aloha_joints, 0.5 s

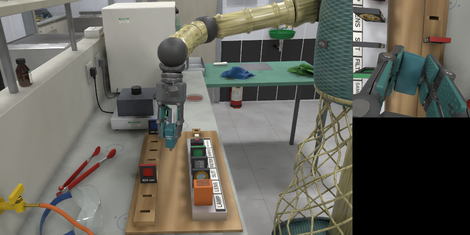R joints 80 9 95 82 79 76 1, 780 242 170, 9 26 -96, 95 -31 0, 33. Torso joints 845. Camera 834 1053 580, -8 -91 -41, -99 10 -3
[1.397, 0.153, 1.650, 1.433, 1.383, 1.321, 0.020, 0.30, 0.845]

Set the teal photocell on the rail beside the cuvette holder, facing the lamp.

[1.383, 0.247, 1.680, 1.483, 1.580, 1.421, -0.772, 0.22, 0.845]
